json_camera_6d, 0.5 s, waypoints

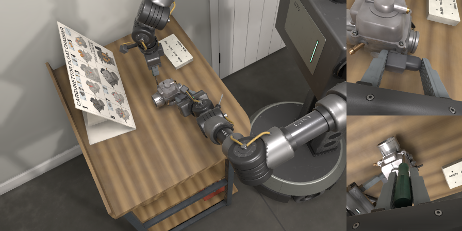R -67 -170 1290, 12 49 86, -28 -82 50, 20. L 43 -74 1373, -32 -32 89, 87 -48 14, 50. Base. Camera 1989, -12 -49 -86
{"right": {"position": [-0.067, -0.170, 1.290], "rotation": [-0.951, 0.305, -0.040, -0.283, -0.818, 0.501], "gripper": 0.020}, "left": {"position": [0.043, -0.074, 1.373], "rotation": [-0.378, -0.820, -0.430, 0.867, -0.476, 0.145], "gripper": 0.050}, "base": [0.000, 0.000, 0.000]}

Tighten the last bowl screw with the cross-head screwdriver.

{"right": {"position": [-0.072, -0.173, 1.293], "rotation": [-0.082, 0.873, -0.481, -0.989, -0.013, 0.144], "gripper": 0.010}, "left": {"position": [0.042, -0.074, 1.373], "rotation": [-0.375, -0.822, -0.429, 0.868, -0.474, 0.149], "gripper": 0.041}, "base": [0.000, 0.000, 0.000]}
